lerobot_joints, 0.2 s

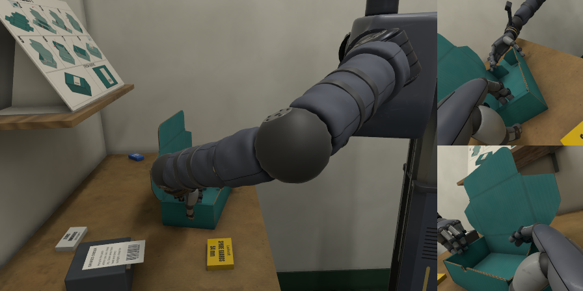R joints 5 21 -26 93 104 -34 -28, 478 -4 66, -5 92 -38, 91 20 37, 94, tips -5 -12 117, 21 97 125, 5 98 125, -12 115 120, -33 117 93. L joints 62 66 -87 97 128 -42 -81, 471 225 69, 9 -22 -97, -13 96 -23, 43, tips 15 -28 124, 24 -85 125, 6 -86 125, -10 -40 66, -22 -39 60. Torso joints 724. Base. Camera 174 928 487, 29 -91 -31, -96 -29 -4
{"right_j1.pos": 5.2, "right_j2.pos": 20.7, "right_j3.pos": -25.8, "right_j4.pos": 92.8, "right_j5.pos": 104.5, "right_j6.pos": -34.3, "right_j7.pos": -27.5, "right_grip.pos": 98, "right_thumb_x.pos": -5.4, "right_thumb_y.pos": -11.8, "right_thumb_z.pos": 117.2, "right_index_x.pos": 21.3, "right_index_y.pos": 97.0, "right_index_z.pos": 125.1, "right_middle_x.pos": 4.5, "right_middle_y.pos": 97.5, "right_middle_z.pos": 125.3, "right_ring_x.pos": -12.0, "right_ring_y.pos": 115.1, "right_ring_z.pos": 119.9, "right_little_x.pos": -33.0, "right_little_y.pos": 116.8, "right_little_z.pos": 92.8, "left_j1.pos": 61.5, "left_j2.pos": 65.6, "left_j3.pos": -87.2, "left_j4.pos": 97.5, "left_j5.pos": 128.4, "left_j6.pos": -41.6, "left_j7.pos": -81.5, "left_grip.pos": 44, "left_thumb_x.pos": 15.2, "left_thumb_y.pos": -27.8, "left_thumb_z.pos": 124.3, "left_index_x.pos": 23.8, "left_index_y.pos": -84.8, "left_index_z.pos": 125.4, "left_middle_x.pos": 6.2, "left_middle_y.pos": -86.3, "left_middle_z.pos": 125.5, "left_ring_x.pos": -10.1, "left_ring_y.pos": -40.2, "left_ring_z.pos": 65.9, "left_little_x.pos": -21.7, "left_little_y.pos": -38.8, "left_little_z.pos": 60.0, "t1.pos": 724.1, "forward.pos": 0.0, "left.pos": 0.0, "turn_left.pos": 0.0}

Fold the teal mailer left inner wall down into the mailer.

{"right_j1.pos": 5.4, "right_j2.pos": 20.6, "right_j3.pos": -25.9, "right_j4.pos": 92.2, "right_j5.pos": 104.6, "right_j6.pos": -34.5, "right_j7.pos": -27.2, "right_grip.pos": 96, "right_thumb_x.pos": -7.4, "right_thumb_y.pos": -10.3, "right_thumb_z.pos": 116.9, "right_index_x.pos": 21.3, "right_index_y.pos": 96.9, "right_index_z.pos": 125.1, "right_middle_x.pos": 4.5, "right_middle_y.pos": 97.5, "right_middle_z.pos": 125.2, "right_ring_x.pos": -15.2, "right_ring_y.pos": 112.2, "right_ring_z.pos": 121.2, "right_little_x.pos": -32.8, "right_little_y.pos": 116.6, "right_little_z.pos": 93.3, "left_j1.pos": 61.5, "left_j2.pos": 65.4, "left_j3.pos": -87.2, "left_j4.pos": 97.2, "left_j5.pos": 128.4, "left_j6.pos": -41.7, "left_j7.pos": -81.6, "left_grip.pos": 40, "left_thumb_x.pos": 15.4, "left_thumb_y.pos": -31.9, "left_thumb_z.pos": 124.3, "left_index_x.pos": 23.7, "left_index_y.pos": -84.6, "left_index_z.pos": 125.4, "left_middle_x.pos": 6.1, "left_middle_y.pos": -86.1, "left_middle_z.pos": 125.5, "left_ring_x.pos": -10.1, "left_ring_y.pos": -40.3, "left_ring_z.pos": 65.8, "left_little_x.pos": -21.3, "left_little_y.pos": -38.8, "left_little_z.pos": 60.0, "t1.pos": 723.9, "forward.pos": 0.0, "left.pos": 0.0, "turn_left.pos": 0.0}
